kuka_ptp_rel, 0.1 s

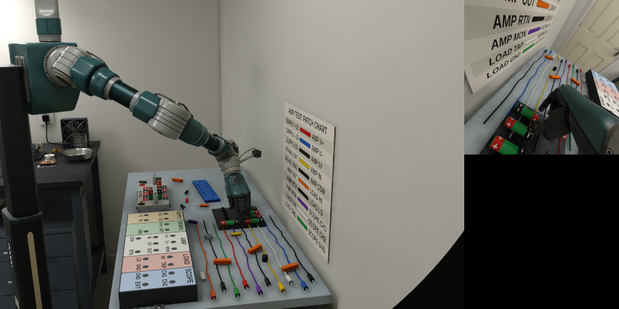R joints 48 54 -78 73 42 -86 150, 488 -467 44, 16 -7 -99, -46 -89 -1, 11, tips 15 29 124, 15 65 126, 6 44 74, -10 40 66, -21 39 60. Torso joints 892. Base. Camera -447 -1554 627, 61 75 -26, 78 -63 -1

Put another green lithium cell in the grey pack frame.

PTP_REL {A1 -0.05, A2 -0.03, A3 0.01, A4 -0.19, A5 -0.02, A6 0.15, A7 -0.09}
GRIP(10.7)
